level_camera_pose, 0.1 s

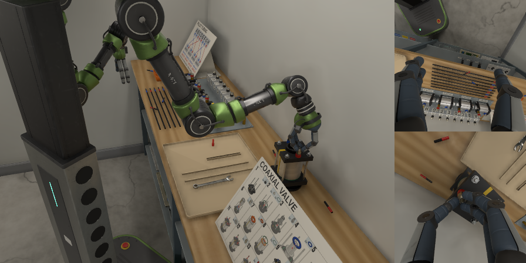R 384 712 981, -1 100 1, -82 -2 58, 3, tips 0 -10 146, 12 12 147, -12 7 145. L -362 658 1492, 0 100 0, -44 0 90, 126, tips 0 75 145, 12 -74 147, -12 -74 147. Base. Camera 1780, 0 55 83, 100 -1 0
R596678495499600501418498558003t500500500i500500500m500500500 L410664623500600500456500590126t500500500i500500500m500500500 B500500500

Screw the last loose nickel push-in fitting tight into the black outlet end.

R595678494500600500474500597000t500502499i500490499m500507504
